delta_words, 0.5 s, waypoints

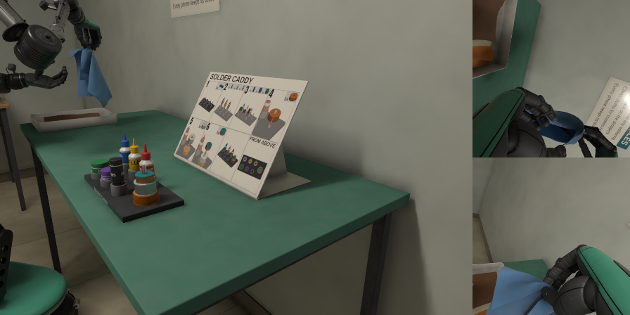R -609 -7 1445, -9 94 33, 15 -31 94, 0, tips 18 43 122, 21 58 125, 4 58 125, -13 53 122, -27 55 109. L -738 66 1443, 79 -61 -7, -51 -58 -64, 36, tips 15 -21 125, 21 -72 125, 4 -72 125, -13 -72 122, -28 -75 109. Base. Camera 334, 0 30 95, 100 0 0

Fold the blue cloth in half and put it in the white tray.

R left 2 away 2 tipaway 0t501528485i499482493m500491496r500500500l500500500 L right 8 down 2 near 2 tipnear 5 tipright 5 open 1t500500500i500500500m500500500r500500500l500500500 B500500501
